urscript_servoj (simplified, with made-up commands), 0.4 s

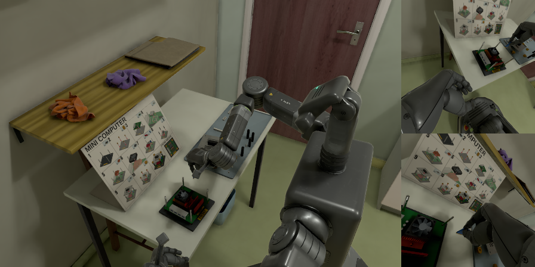R joints 100 20 -108 117 46 -97 114, 471 -66 111, 15 -13 -98, 95 -27 18, 0, tips 14 40 124, 17 51 126, 7 45 63, -10 43 56, -22 42 51. L joints 36 88 -50 118 118 -47 22, 332 256 95, -42 -66 -62, -90 23 37, 20, tips 15 -29 124, 21 -64 125, 4 -64 125, -12 -65 122, -27 -67 109. Torso joints 249. Base. Camera 43 653 990, 37 -67 -64, -87 -49 0
right: servoj([1.7435, 0.3578, -1.8769, 2.0344, 0.7950, -1.6973, 1.9873])
right: rq_move(255)
right: set_thumb([0.014, 0.040, 0.124])
right: set_index([0.017, 0.051, 0.126])
right: set_middle([0.007, 0.045, 0.063])
right: set_ring([-0.010, 0.043, 0.056])
right: set_little([-0.022, 0.042, 0.051])
left: servoj([0.6295, 1.5289, -0.8688, 2.0613, 2.0651, -0.8164, 0.3767])
left: rq_move(203)
left: set_thumb([0.015, -0.029, 0.124])
left: set_index([0.021, -0.064, 0.125])
left: set_middle([0.004, -0.064, 0.125])
left: set_ring([-0.012, -0.065, 0.122])
left: set_little([-0.027, -0.067, 0.109])
set_torso([0.249])
set_base([0.000, 0.000, 0.0000])

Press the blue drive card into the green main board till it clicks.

right: servoj([1.6724, 0.1946, -1.8730, 1.9283, 0.7919, -1.7569, 2.0562])
right: set_thumb([0.021, 0.068, 0.111])
right: set_index([0.022, 0.023, 0.111])
right: set_middle([0.007, 0.044, 0.062])
right: set_little([-0.021, 0.041, 0.051])
left: servoj([0.6305, 1.5274, -0.8686, 2.0637, 2.0607, -0.8161, 0.3821])
left: set_index([0.021, -0.064, 0.126])
